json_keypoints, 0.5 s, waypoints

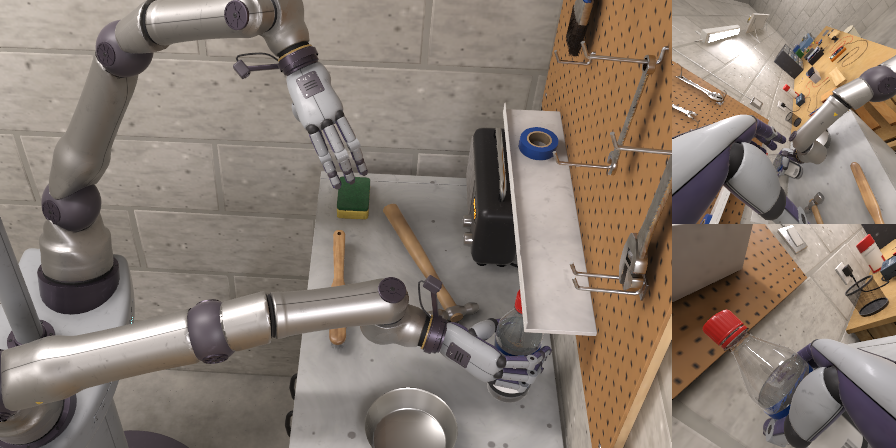R 888 -70 117, 88 44 -18, 45 -89 0, 46, tips 17 15 136, 25 79 137, 5 76 137, -15 84 134. L 538 99 340, 32 -7 -95, -38 90 -19, 106, tips 17 12 136, 28 -115 137, 5 -116 138, -18 -116 134. Camera 643 -985 1313, -6 69 -72, 100 9 0
{"right": {"points": [782.5, -122.8, 138.7, 873.4, -40.7, 116.6, 902.8, -99.6, 116.5], "thumb": [17.1, 14.9, 136.4], "index": [25.0, 78.6, 137.4], "middle": [5.5, 75.8, 137.2], "ring": [-14.8, 84.1, 133.5]}, "left": {"points": [500.0, 107.3, 453.7, 513.9, 155.8, 328.0, 561.8, 42.2, 352.3], "thumb": [16.6, 12.2, 135.7], "index": [28.4, -114.9, 137.3], "middle": [5.5, -115.7, 137.8], "ring": [-17.6, -116.0, 133.8]}}

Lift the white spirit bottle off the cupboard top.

{"right": {"points": [777.3, -119.3, 150.7, 870.9, -43.2, 128.6, 893.9, -88.3, 128.6], "thumb": [18.2, 34.9, 134.6], "index": [23.3, 60.9, 133.4], "middle": [5.5, 65.5, 134.1], "ring": [-14.8, 79.9, 132.5]}, "left": {"points": [500.0, 107.4, 453.7, 516.2, 150.3, 329.2, 559.5, 47.6, 351.2], "thumb": [16.6, 1.2, 136.7], "index": [27.4, -103.9, 138.3], "middle": [5.5, -104.7, 137.8], "ring": [-16.6, -105.0, 133.8]}}
